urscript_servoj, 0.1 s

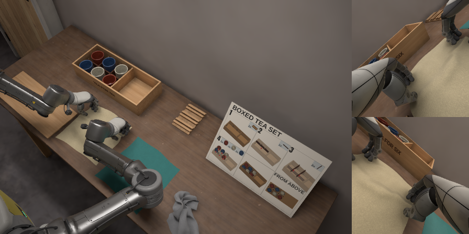R joints 75 32 -87 110 36 -75 93, 623 41 17, 1 0 -100, 98 19 1, 24, tips 15 31 134, 25 71 136, 7 71 136, -11 72 131. L joints 78 71 -104 121 31 -46 89, 625 246 16, 0 0 -100, -99 17 0, 28, tips 15 -28 134, 25 -73 135, 7 -71 135, -11 -72 131. Torso joints 636. Base. Camera 220 -686 1300, 42 38 -83, 65 -76 -2
servoj([1.3069, 0.5641, -1.5217, 1.9178, 0.6262, -1.3150, 1.6223]) # right
rq_move(196) # right
set_thumb([0.015, 0.031, 0.134]) # right
set_index([0.025, 0.071, 0.136]) # right
set_middle([0.007, 0.071, 0.136]) # right
set_ring([-0.011, 0.072, 0.131]) # right
servoj([1.3547, 1.2360, -1.8225, 2.1105, 0.5346, -0.8024, 1.5504]) # left
rq_move(187) # left
set_thumb([0.015, -0.028, 0.134]) # left
set_index([0.025, -0.073, 0.135]) # left
set_middle([0.007, -0.071, 0.135]) # left
set_ring([-0.011, -0.072, 0.131]) # left
set_torso([0.636])
set_base([0.000, 0.000, 0.0000])

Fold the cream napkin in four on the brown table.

rq_move(195) # right
set_thumb([0.016, 0.030, 0.134]) # right
set_middle([0.007, 0.071, 0.135]) # right
servoj([1.3536, 1.2354, -1.8228, 2.1097, 0.5336, -0.8021, 1.5507]) # left
rq_move(226) # left
set_thumb([0.016, -0.043, 0.131]) # left
set_index([0.024, -0.066, 0.133]) # left
set_middle([0.007, -0.067, 0.134]) # left
set_ring([-0.011, -0.068, 0.131]) # left
